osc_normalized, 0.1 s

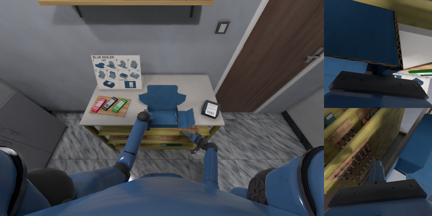R 464 -186 772, 67 55 -50, 0 67 74, 0. L 595 113 830, 59 0 -81, 0 100 0, 13. Base. Head 0 55. Camera 101 0 1628, 57 0 -82, 0 -100 0

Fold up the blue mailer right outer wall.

[0.049, 0.006, 0.009, 0.000, 0.000, 0.000, 1.00, 0.000, 0.000, 0.000, 0.000, 0.000, 0.000, 0.83, 0.000, 0.000, 0.000, 0.000, 0.000]
